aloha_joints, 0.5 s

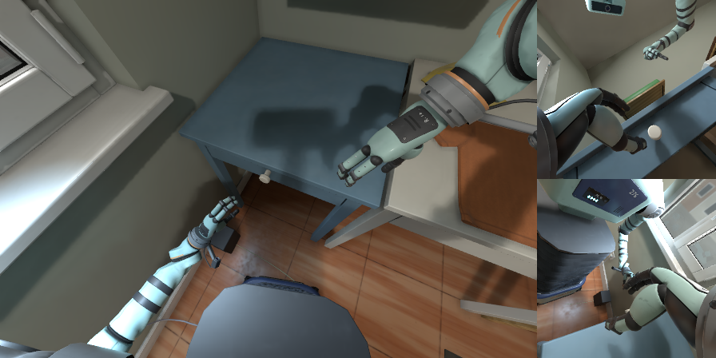R joints 111 79 -74 121 155 -76 -32, 424 -116 883, 0 0 -100, -42 91 0, 57, tips 13 5 104, 18 74 105, 3 74 105. L joints -6 25 -15 106 -23 57 11, 405 156 668, 76 -62 -17, -14 10 -99, 52, tips 13 -7 104, 18 -72 105, 4 -72 105. Torso joints 84. Base. Head 9 41. Camera 259 13 1150, 45 11 -89, 14 -99 -5
[-0.110, 0.444, -0.254, 1.856, -0.405, 0.992, 0.199, 0.65, 0.013, -0.007, 0.104, 0.018, -0.072, 0.105, 0.004, -0.072, 0.105, 1.929, 1.371, -1.291, 2.117, 2.707, -1.332, -0.567, 0.70, 0.013, 0.005, 0.104, 0.018, 0.074, 0.105, 0.003, 0.074, 0.105, 0.084, 0.000, 0.000, 0.000, 0.151, 0.720]

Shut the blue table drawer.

[-0.100, 0.465, -0.299, 1.789, -0.352, 0.986, 0.175, 0.65, 0.013, -0.007, 0.104, 0.018, -0.071, 0.105, 0.004, -0.072, 0.105, 1.651, 1.263, -1.060, 2.029, 2.660, -1.475, -0.479, 0.70, 0.013, 0.004, 0.104, 0.018, 0.074, 0.105, 0.003, 0.074, 0.105, 0.130, 0.000, 0.000, 0.000, 0.151, 0.720]
